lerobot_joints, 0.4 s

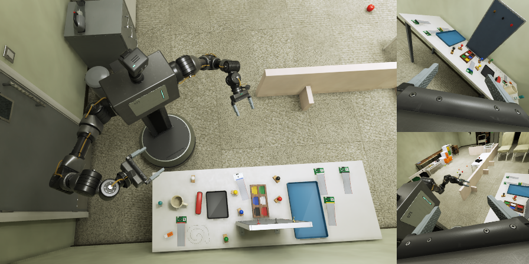R joints 109 42 -61 90 -64 56 -98, 480 -129 731, -19 89 -41, 98 18 -5, 110. L joints -25 33 56 135 -66 -17 -92, 395 486 329, 90 -11 -41, 0 -97 26, 110. Torso joints 873. Base. Camera 766 -54 1754, -27 15 -95, 52 85 -2
{"right_j1.pos": 108.7, "right_j2.pos": 41.9, "right_j3.pos": -61.2, "right_j4.pos": 90.2, "right_j5.pos": -64.2, "right_j6.pos": 55.5, "right_j7.pos": -97.7, "right_grip.pos": 100, "left_j1.pos": -24.7, "left_j2.pos": 33.4, "left_j3.pos": 55.9, "left_j4.pos": 135.3, "left_j5.pos": -66.3, "left_j6.pos": -17.4, "left_j7.pos": -92.3, "left_grip.pos": 100, "t1.pos": 873.3, "forward.pos": 0.0, "left.pos": 0.0, "turn_left.pos": 0.0}

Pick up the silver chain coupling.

{"right_j1.pos": 108.7, "right_j2.pos": 41.9, "right_j3.pos": -61.1, "right_j4.pos": 90.3, "right_j5.pos": -64.2, "right_j6.pos": 55.4, "right_j7.pos": -97.6, "right_grip.pos": 100, "left_j1.pos": -24.8, "left_j2.pos": 33.4, "left_j3.pos": 56.1, "left_j4.pos": 135.3, "left_j5.pos": -66.3, "left_j6.pos": -17.3, "left_j7.pos": -92.4, "left_grip.pos": 100, "t1.pos": 873.3, "forward.pos": 0.0, "left.pos": 0.0, "turn_left.pos": 14.3}
